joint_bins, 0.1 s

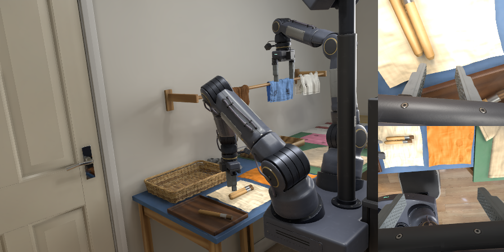R joints -73 19 -88 64 -1 110 -14, 378 -288 513, 0 0 -100, 0 -100 0, 110. L joints -16 52 11 97 -39 47 -62, 455 20 75, 0 0 -100, -90 43 0, 44. Torso joints 523. Base. Camera -471 996 631, 75 -63 -20, -65 -76 -9

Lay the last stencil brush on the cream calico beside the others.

128 128 128 128 128 128 128 255 134 124 130 134 124 126 115 101 128 128 128 128
